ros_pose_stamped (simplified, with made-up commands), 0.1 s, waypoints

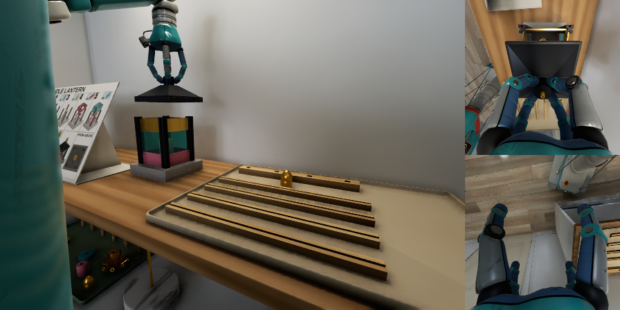R 354 -246 1051, 0 0 -100, 50 86 0, 126, tips 0 -73 123, 72 0 123, 0 72 123, -72 0 123. L 371 643 1068, 0 -1 -100, 42 91 -1, 21, tips 0 17 122, 16 0 123, 0 -17 123, -18 0 122. Base. Head 51 12. Camera 136 73 986, 61 76 -21, 78 -63 0
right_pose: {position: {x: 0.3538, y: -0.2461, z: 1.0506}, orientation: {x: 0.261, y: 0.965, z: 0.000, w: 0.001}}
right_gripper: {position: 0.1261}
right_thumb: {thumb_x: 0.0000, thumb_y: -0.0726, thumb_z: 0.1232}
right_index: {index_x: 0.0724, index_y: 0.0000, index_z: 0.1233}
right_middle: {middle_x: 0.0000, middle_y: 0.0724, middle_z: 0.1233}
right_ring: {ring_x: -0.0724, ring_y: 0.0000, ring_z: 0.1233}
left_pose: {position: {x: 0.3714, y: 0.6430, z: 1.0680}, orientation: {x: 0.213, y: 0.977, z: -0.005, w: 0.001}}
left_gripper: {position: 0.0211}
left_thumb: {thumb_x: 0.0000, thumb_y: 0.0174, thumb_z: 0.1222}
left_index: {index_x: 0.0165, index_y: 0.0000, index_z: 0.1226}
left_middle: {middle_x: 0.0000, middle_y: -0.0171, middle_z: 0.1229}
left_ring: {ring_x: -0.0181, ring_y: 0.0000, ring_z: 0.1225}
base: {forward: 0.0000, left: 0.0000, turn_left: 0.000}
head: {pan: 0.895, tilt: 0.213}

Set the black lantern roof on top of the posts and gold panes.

right_pose: {position: {x: 0.3534, y: -0.2464, z: 1.0507}, orientation: {x: 0.258, y: 0.966, z: -0.002, w: 0.000}}
left_pose: {position: {x: 0.3679, y: 0.6642, z: 1.0615}, orientation: {x: 0.196, y: 0.981, z: -0.003, w: -0.002}}
left_gripper: {position: 0.0067}
left_thumb: {thumb_x: 0.0000, thumb_y: -0.0027, thumb_z: 0.1096}
left_index: {index_x: -0.0135, index_y: -0.0020, index_z: 0.1026}
left_middle: {middle_x: 0.0000, middle_y: 0.0147, middle_z: 0.1013}
left_ring: {ring_x: 0.0119, ring_y: -0.0020, ring_z: 0.1025}
base: {forward: -0.0003, left: 0.0000, turn_left: 0.000}
head: {pan: 0.891, tilt: 0.212}
